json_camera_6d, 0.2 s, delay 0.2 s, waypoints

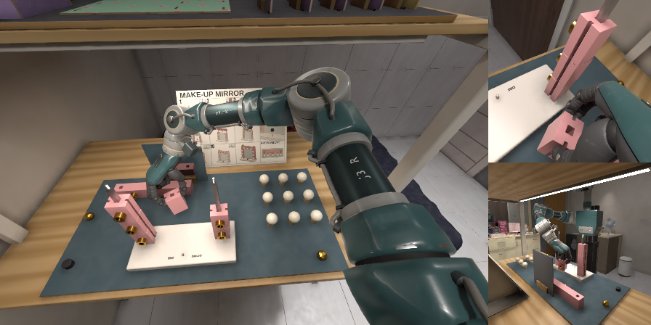R -205 98 568, 16 79 59, -87 39 -30, 38, tips 15 20 124, 24 73 125, 7 73 125, -10 40 63, -21 39 57. Base. Head -17 45. Camera 594, 0 -71 -71
{"arm": {"position": [-0.205, 0.098, 0.568], "rotation": [0.468, 0.465, -0.752, -0.870, 0.394, -0.298], "gripper": 0.038, "thumb": [0.015, 0.020, 0.124], "index": [0.024, 0.073, 0.125], "middle": [0.007, 0.073, 0.125], "ring": [-0.010, 0.040, 0.063], "little": [-0.021, 0.039, 0.057]}, "base": [0.000, 0.000, 0.000], "head": [-0.299, 0.780]}

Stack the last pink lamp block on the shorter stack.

{"arm": {"position": [-0.162, 0.099, 0.524], "rotation": [0.903, 0.271, -0.335, -0.418, 0.736, -0.532], "gripper": 0.024, "thumb": [0.017, 0.040, 0.119], "index": [0.023, 0.060, 0.123], "middle": [0.006, 0.061, 0.121], "ring": [-0.010, 0.040, 0.059], "little": [-0.021, 0.039, 0.054]}, "base": [0.000, 0.001, 0.000], "head": [-0.299, 0.781]}
